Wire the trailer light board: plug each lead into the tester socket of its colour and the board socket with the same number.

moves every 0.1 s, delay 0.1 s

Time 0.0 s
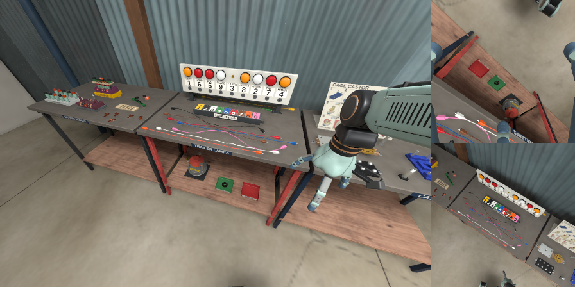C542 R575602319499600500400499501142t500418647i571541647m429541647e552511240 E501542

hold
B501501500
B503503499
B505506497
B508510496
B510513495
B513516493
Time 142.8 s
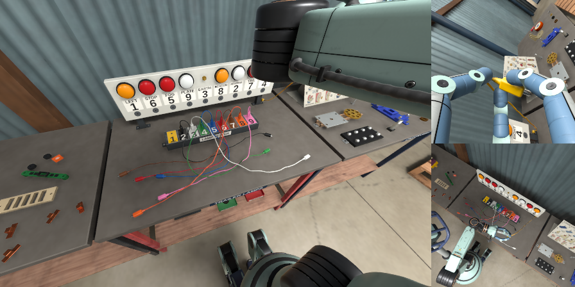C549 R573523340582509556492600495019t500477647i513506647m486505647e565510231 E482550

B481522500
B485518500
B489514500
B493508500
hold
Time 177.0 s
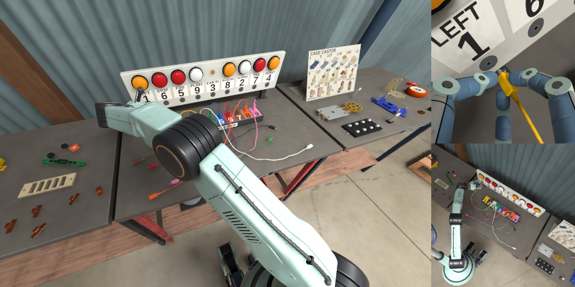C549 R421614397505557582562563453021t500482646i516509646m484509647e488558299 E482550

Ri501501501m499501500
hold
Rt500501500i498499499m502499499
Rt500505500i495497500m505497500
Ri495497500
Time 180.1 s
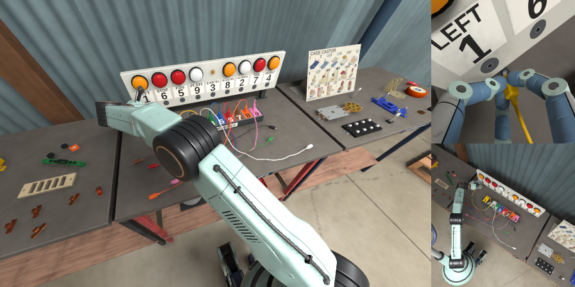C549 R420613399505557582562563453005t500497644i512506645m487506644e487560300 E482550

R498499504
R498499504
R499500504
hold
R500499501
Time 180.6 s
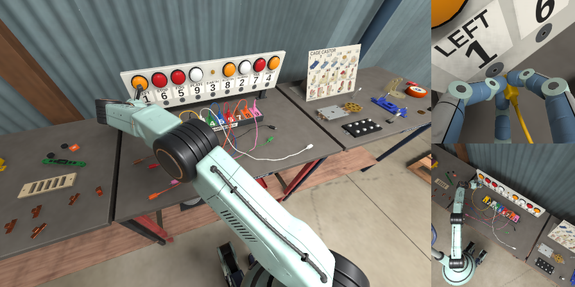C549 R419613401505557582562563453005t500496644i512506645m487506644e486563301 E482550

hold
Ri481488486
hold
R499500502
R499501504
R498502505
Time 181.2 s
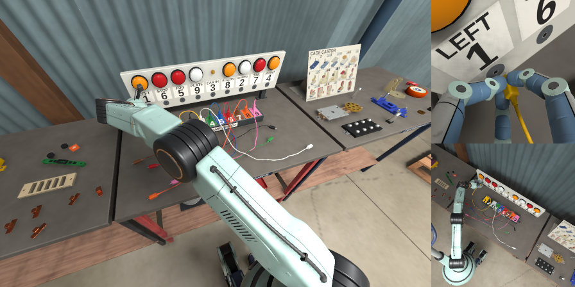C549 R419613401505557582562563453005t500496644i512506645m487506644e486564301 E482550

R498501504
R499500503t501512492i479487484m518491489
Rt501514491i477485482m521490487
Rt501517489i474484479m524489485
Rt501517488i473483477m525488484
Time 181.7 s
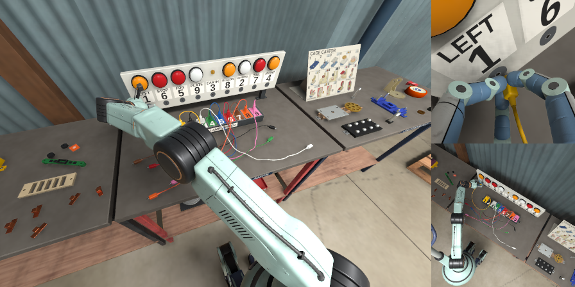C549 R419613402505557582562562452005t500497644i512506645m487506644e485566302 E482550

hold
R499501504
R499501506t501517489m524489484
R499501507
R499502507
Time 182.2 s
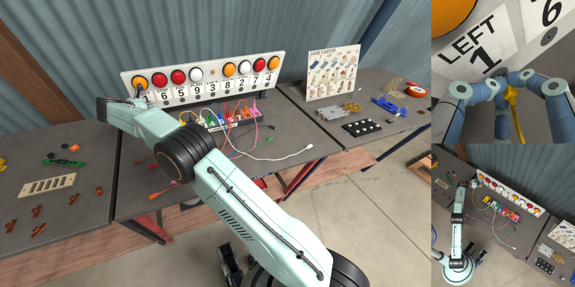C549 R418613403505557582562562452004t500498644i512507645m488506643e485567302 E482550

R499502506
hold
hold
hold
R499500506
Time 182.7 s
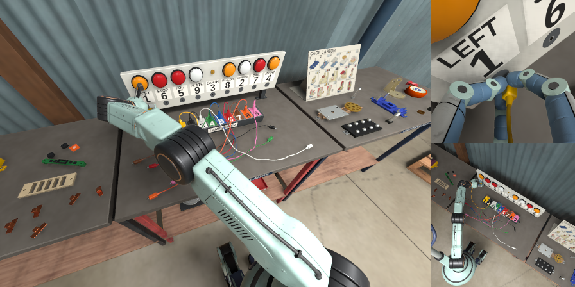C549 R418614404505557582562562452003t500498644i512506645m488505643e485569303 E482550

R498500507
R498501508t500518487i473485480m526487482
R498502508
R499502508
hold
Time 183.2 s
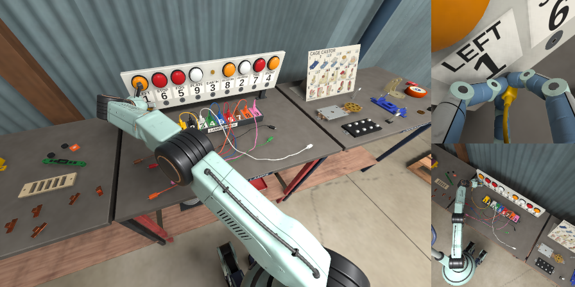C549 R417613405506558582562562452003t500499643i511508645m487505643e484572303 E482550

hold
R499503509
R499503511
R499503512
R499504513
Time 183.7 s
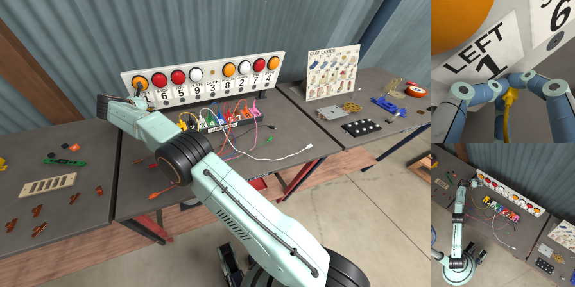C549 R417613406506558582562562452004t500501642i511510645m487506643e483574304 E482550

hold
hold
R502504503
R505504494
R507503486
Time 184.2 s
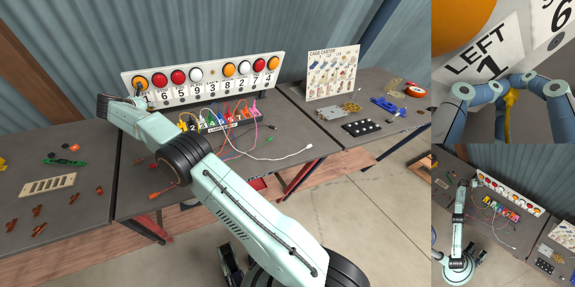C549 R418614404505557582562562452002t500499643i511508645m487504643e485569302 E482550

R507501481
R505500486t500515489i477485482m524490485
R502500495t500510493i482488488m518493490
hold
Rt500511493
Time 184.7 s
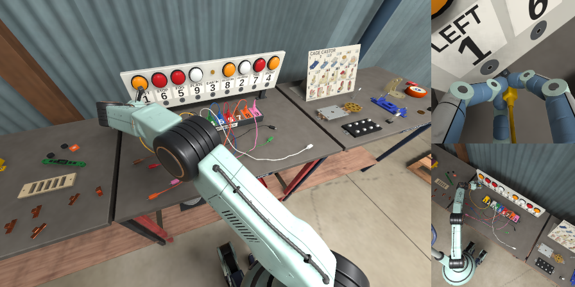C549 R421614399505557582562563453003t500498644i511507645m487503643e487560300 E482550

Rm519494490
hold
R501500497
R502500491501500502500
R503502484502501505500
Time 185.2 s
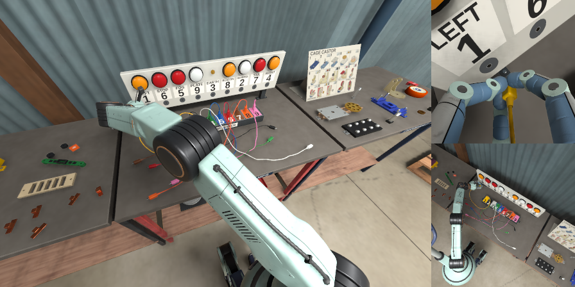C549 R421614396504556583560565453003t500498644i511507645m487503643e488558299 E482550

R504506478502501508500
R502512475502500514500
R499518475501499521500
R497523475499499524500
R496524478496499524500
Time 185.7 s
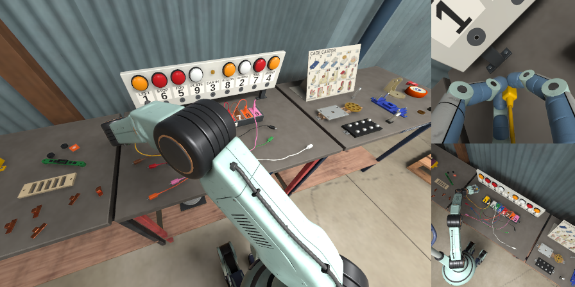C549 R421623383485553583536581455003t500498644i511507645m487503643e494546294 E482550

R496526483494499521500
R498528489494500516500
R499528494496501510500
R499524497498501506500
R500516499499500503500
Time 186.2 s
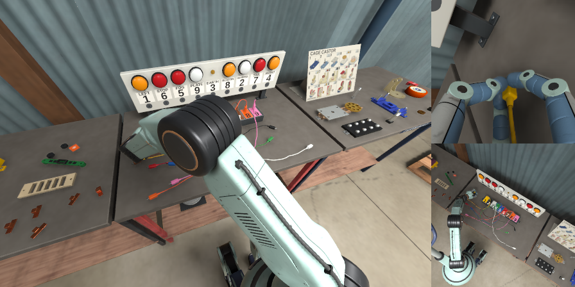C549 R419636379474554580518584448003t500498644i511507645m487503643e494547296 E482550

hold
hold
hold
R499501501i482489488m518493490
Rt500504496i488492492m513496494
R500500500t500490501i499499499m502502500
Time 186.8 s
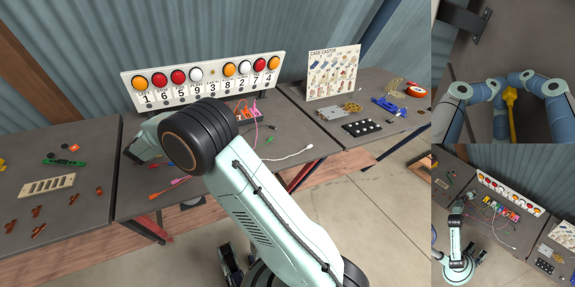C549 R419637379473555579518584448004t500497644i511507645m487503644e494548296 E482550

Rt500481503i508504502m494507503
R501498498t500481503i509506502m493508503
R501496497t500488502i508506502m493508503
R501494494t500496500i504503501m497504501
R503491490499500500500i501501500m500501500
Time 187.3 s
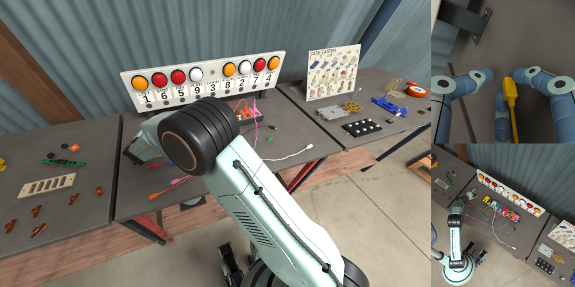C549 R420636377473554579518584448031t500477647i521512647m479512647e495546295 E482550

R505485485i499500500
R506479481499501499500
R506480479496501498500
R505485481493500497500
R504494489492500497500
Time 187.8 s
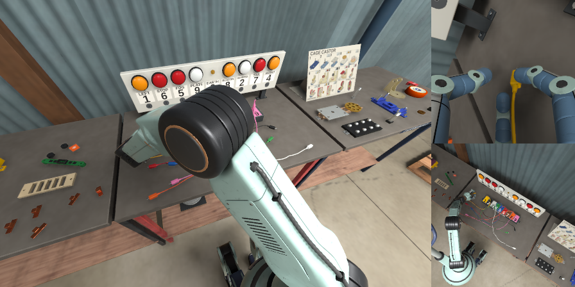C549 R423627369475558577519581445030t500477646i520512647m480512647e500537289 E482550

R502502496491500498500
R500509500494500499500
R499511502497500499500
R499508502
hold
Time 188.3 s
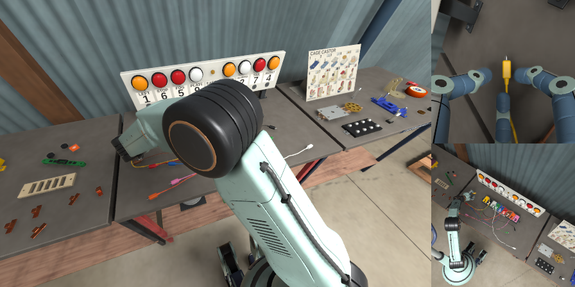C549 R423630367477567570521574436030t500477646i520512647m480512647e500538290 E482550

hold
hold
R499493500501504499500
R497487499501508498500
R493488498502512498500
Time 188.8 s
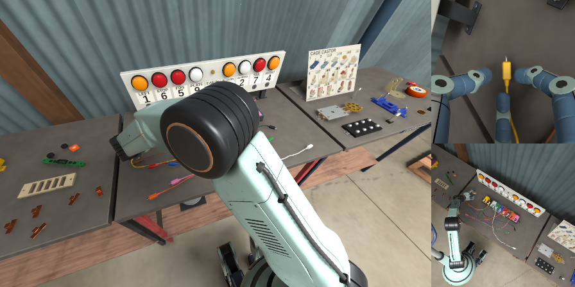C549 R422627367483567573518575436030t500477646i520512647m480512647e499538289 E482550

R490493497502516497500
R488498496502520497500
R486501495502522498500
R487502495501522499500
R488502496501522500500
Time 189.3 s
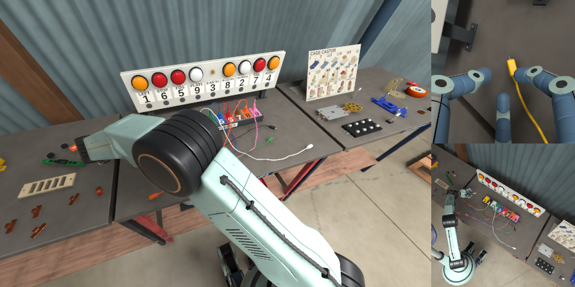C549 R417626365514565575495576435030t500477646i520512647m480511647e485551288 E482550

R490502497500520502500
R493503498500516503500
R495503499500513503500
R496505500500511503500
R498507502500508502500
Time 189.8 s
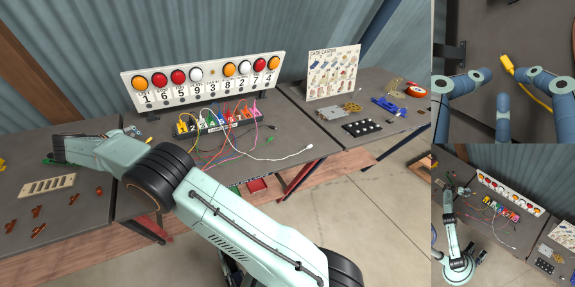C549 R414628363530567568475574438030t500477646i520512647m480512647e474570288 E482550

R500506503500506502500
R500504501
hold
hold
hold
R503504506
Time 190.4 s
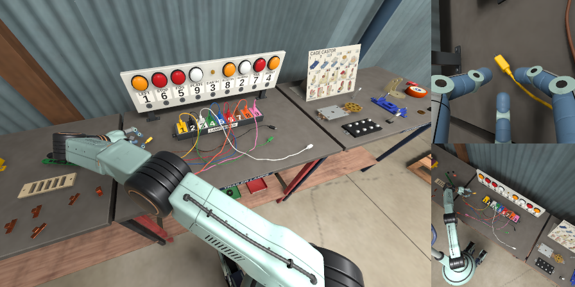C549 R414630364532567567471574439030t500477646i520512647m480512647e473574288 E482550

R505508512
R507511516501499499500
R507512516
R506512514
R505510511
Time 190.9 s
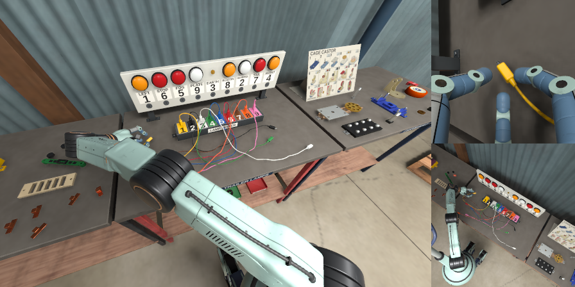C549 R417635371532567568472575439030t500477646i520512647m480512647e474577292 E482550

R504507508
R502504505
R501502502
hold
hold
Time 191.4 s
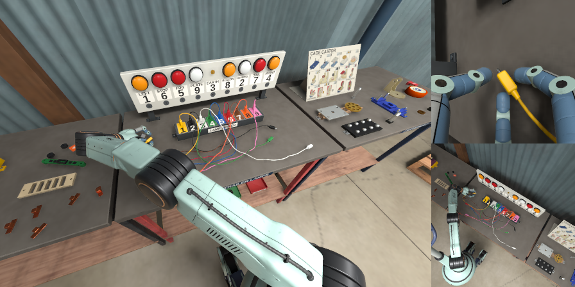C549 R418637374532567568472575440030t500477646i520512647m480512647e474578293 E482550

hold
R500501500t500511500i490494500m510494500
R500502500
R500503500t500504500i497498499m503498499
R500503500t500501497i492496494m508497494
R500503500t500508494i482492488m518492488
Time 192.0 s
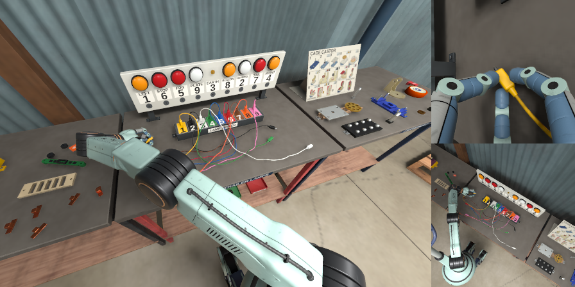C549 R418638374531566568472575440018t500485646i516507648m484507647e474579293 E482550

R500503500t500517489i473487481m526487481
R500502500t500518489i472488480m528487480
R500502500t500512493i476493486m525488483
Rt500505498i483500494m519489489
Rt500507497i481501492m520488487
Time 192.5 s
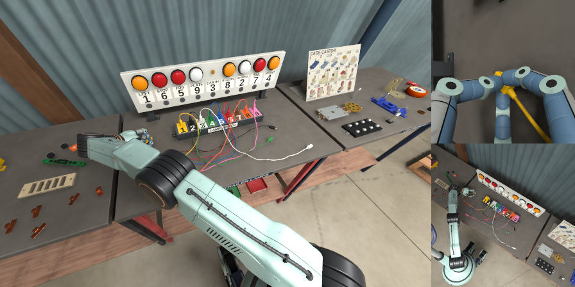C549 R418639374531566568472575440007t500491642i512500643m488506644e474579293 E482550

Rt500510495i477499489m522486484
Rt500512493i474498486m525485481
Rt500513492i473497484m526484479
Ri473498484
R500500500m526483478
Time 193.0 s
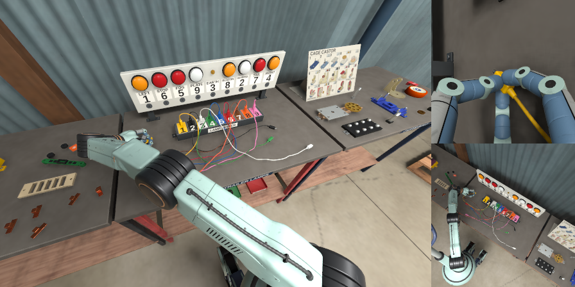C549 R418639374531566568472575440006t500492642i512500643m488506645e474579293 E482550

R500492499500499499500i473499484
R499482499500498498500
R499470498499496497500m527482478
R500464499499493495500i472499485
R502461503500488492500i472500485m527482477
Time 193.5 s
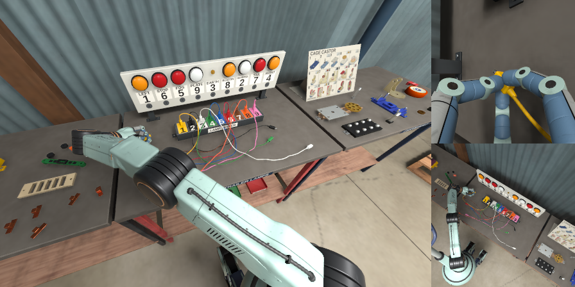C549 R418630373531566569478575438006t500492642i511500643m488506645e476572292 E482550

R505462507501483488500t500511493m527481477
R507468511501479486500i472500484m527481476
R509475514501478486500m528481476
R510479516501478486500i472500484
R509481517502478485500
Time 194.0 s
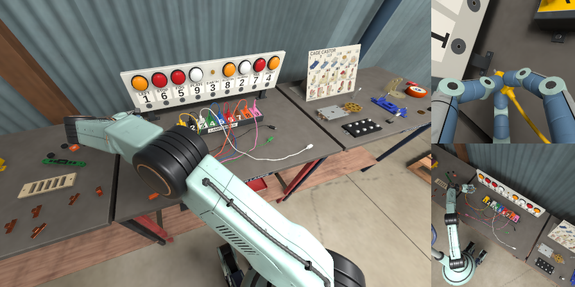C549 R421613379519559579518577438006t500492642i511502643m486504645e485554291 E482550

R507487520502480486500m530484475
R504494523502482488500
R500504526502487491500t500508495i475494484m532490476
R497511525501491494500t500506497i484481485m518503493
R495514521500495497500t500499503i496483494m514506497
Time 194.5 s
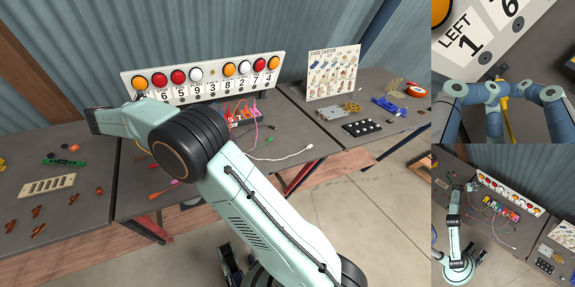C549 R422609391505553585552571452002t500502635i492511637m494490637e490552296 E482550

R496511515500497499500t500502501i497484494m518504493
R498506507t500488509i515495509m499515507
Rt500488509i515501509m496510506
hold
R500500500
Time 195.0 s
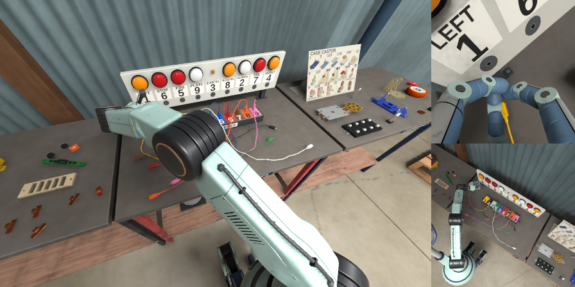C549 R421613396503553585555570454005t500491645i504509645m487499646e489556298 E482550

Ri506497502m503506501
Rt500497501i506497501m501506501
R498501498499502503500t500488500i513503500m492510500
R496502496498505506500i511505500
R493505492497507509500m492505500
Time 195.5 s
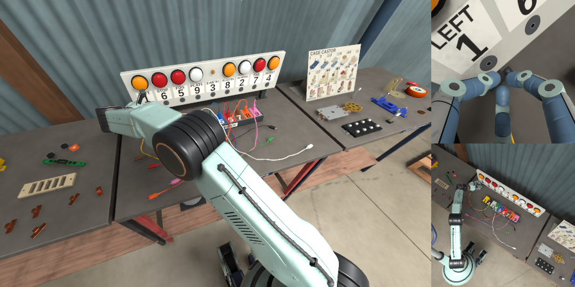C549 R420614395503554584550572452022t500480647i516509646m484509646e488556298 E482550

R490509489497509512500
R487511485496511515500
R484512482495513517500
R484514481494513517500
R485514484495512515500
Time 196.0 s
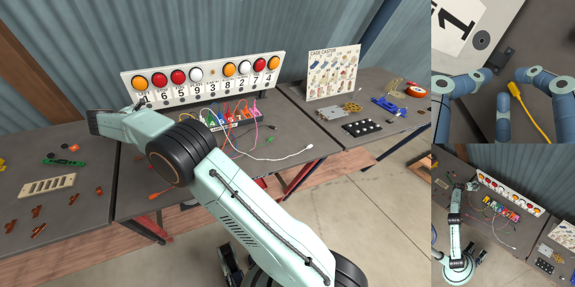C549 R413620387504563578518576438029t500477646i520512647m480511647e484561296 E482550

R489517489496510512500
R492520494497508510500
R496520499498506507500
R499516502499503504500
R500510502
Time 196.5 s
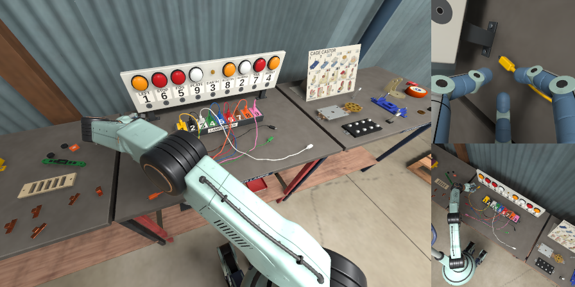C549 R409629384504567574497574433030t500477646i520512647m480511647e480568296 E482550

R500503501
R500500500500500500500
hold
R500500501
R500504506500499500500
R501508513500497500500
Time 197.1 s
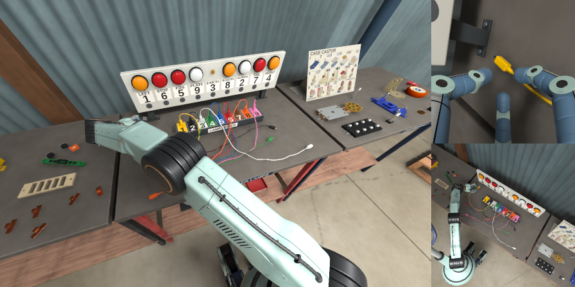C549 R409630385504567574496574433030t500477646i520512647m480511647e480569297 E482550

R502510517499496500500
R502510518500496500500
R502511516500497500500
R500510512
R500508509
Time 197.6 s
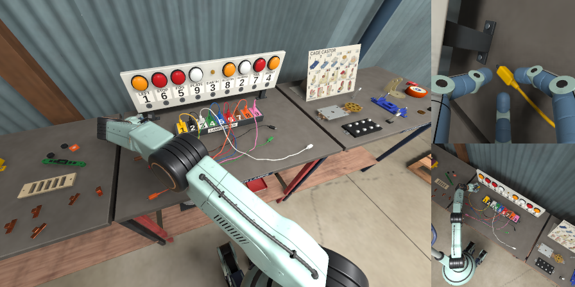C549 R410636394500568574501574432030t500477646i520512647m480511647e481575301 E482550

R500505506
R500502503
hold
hold
R500501500t500505500i496498500m504498500
R500502500t500506500
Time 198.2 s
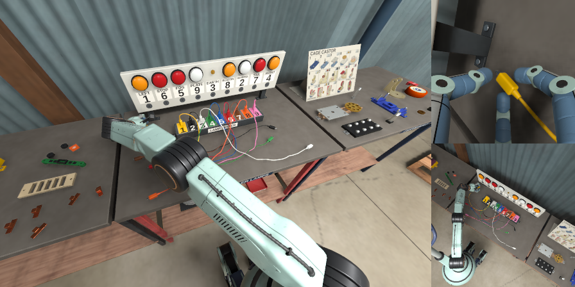C549 R410638395500568574500574432029t500478646i520511647m480511647e481577302 E482550

R500503500t500507497i491495496m509494496
R500504500t500515493i480488489m520488489
R500504500t500522487i472484480m528484480
Rt500519489i474486481m527487481
R500501499t500514492i474489482
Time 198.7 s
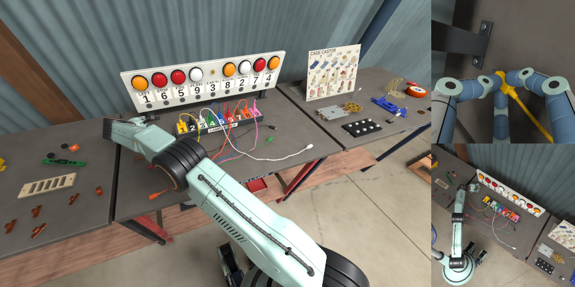C549 R410639395500568574500574432006t500492642i512503643m488503643e481578302 E482550

R500502499
hold
Ri474490482
hold
hold
R500492499
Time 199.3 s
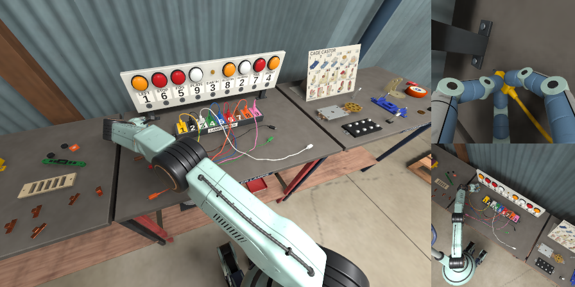C549 R410639395500567574501574433006t500492642i512503643m488503643e480578302 E482550

R500482498500499499500i473491481
R501470496501498497500m527490481
R503463494501497495500
R508459491502495491500t500512492
R513458489504491486500
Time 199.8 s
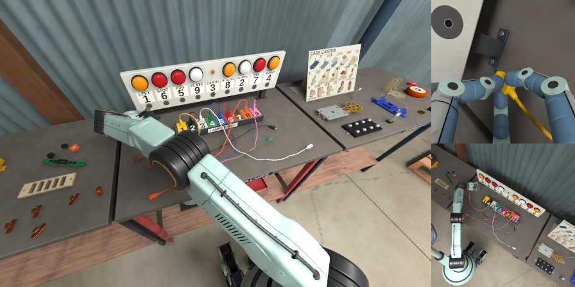C549 R412624392501566575510575434006t500492642i512503643m488503644e483567299 E482550

R519462488505488482500i473491481m527491481
R521469488505487480500
R520477493505488480500
R516485499505489482500
R508498510504492487500i472491481m528491481
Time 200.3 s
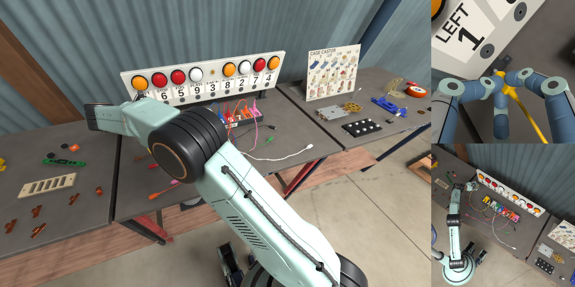C549 R422608388504557582549571449005t500492642i512504643m488503644e491549294 E482550

R500510519503495492500
R496514520502497496500t500512493i472492481
R496512515m528491480
R498506508
R499502502500500500500t500511493
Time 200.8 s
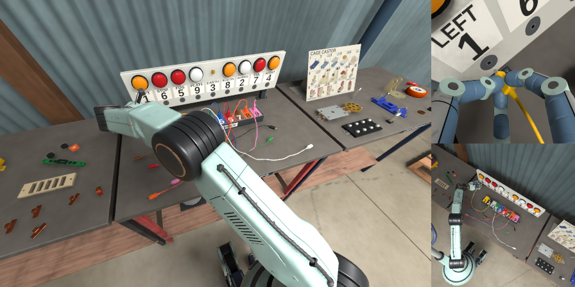C549 R421613396504554584557568454005t500493642i512504643m488504644e489557298 E482550

hold
Rm529491480
hold
hold
R499500503
R498499506499499499500i471491480m529491479
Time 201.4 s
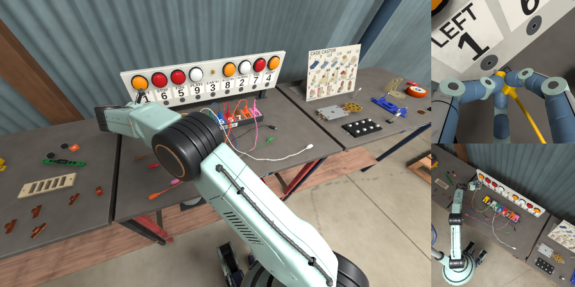C549 R420613397504554584557568453005t500493642i512504643m488504644e488557298 E482550

R498499507498498499500
R498498507t500510494
R498499506499499500500
R498500506
R498500506m530491479
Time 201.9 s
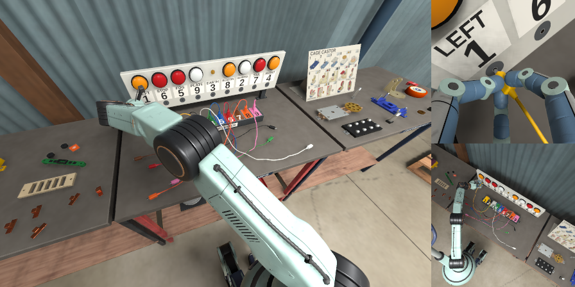C549 R419613400503556583558566453005t500493642i512504643m488504644e487560300 E482550

R498500507
R498501508t500509494i471492480
R498501509i472492481m529492480
R497501511t500508495i472491481
R498501512
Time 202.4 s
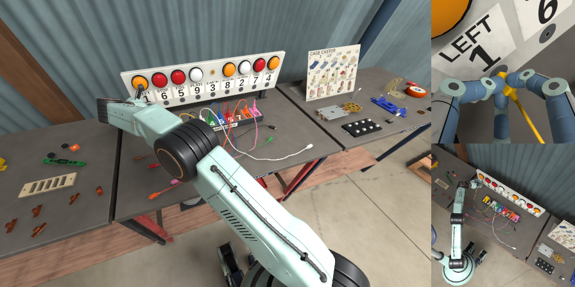C549 R418612403503557582558566453005t500495640i511507644m488505644e486564302 E482550

Rt500510493i475485482m526487481
R499502508
hold
hold
R499502505
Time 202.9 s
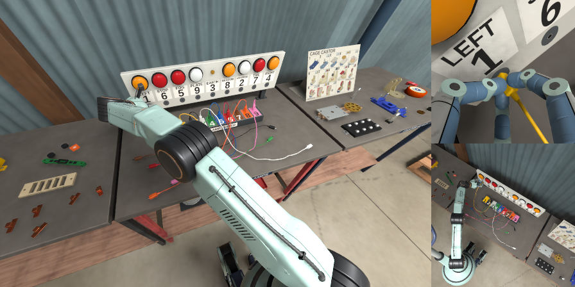C549 R418612403503557582558566453004t500496640i511507644m488505644e486565302 E482550

R501502502
R501502499
R502502497i475487482m526488482
R501501498t500512492
Ri475490483
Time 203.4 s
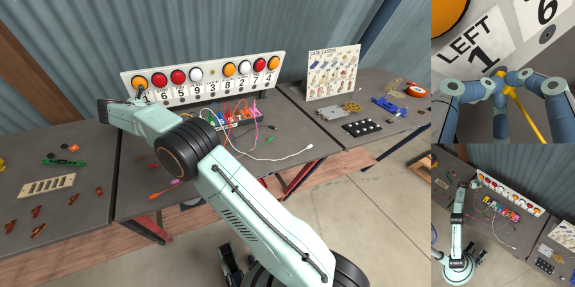C549 R419613401502556583558566453005t500493641i512504644m488503644e487562301 E482550

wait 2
Rt500507496i487494492m514495492
R500501499t500499500i499500500m501500500
Rt500498500i502501500m498501500
R500500499t500496500i503502500m497502500
R500498498
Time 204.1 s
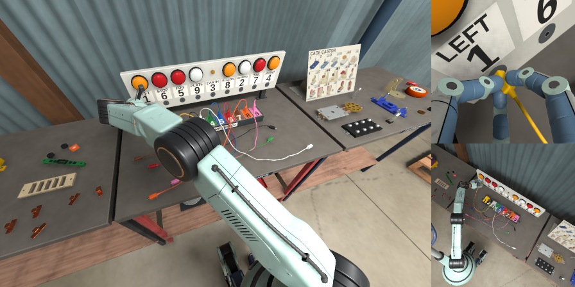C549 R419613401502556583558566453010t500491642i514505644m486503645e487562301 E482550

R500497496
R501493492500498499500t500496502i502502501m498503501
R501490488500496498500t500493503i503504501m497504501
R502486482500492498500t500492504i503504502m497505502
R503485475499488497500t500493503i503504502
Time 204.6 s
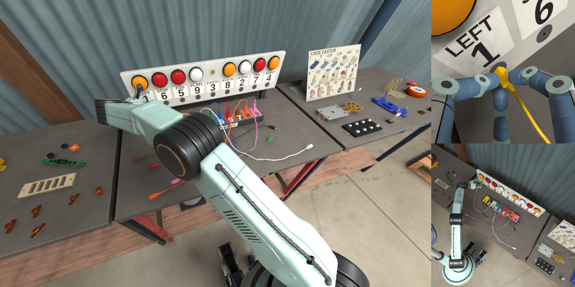C549 R419609396498556583563565457022t500483644i517509645m482508645e491553297 E482550

R507486468499484496500t500495502m498503501
R511490463498481496500
R515496461497478497500
R518501460496476498500
R521505459494475499500
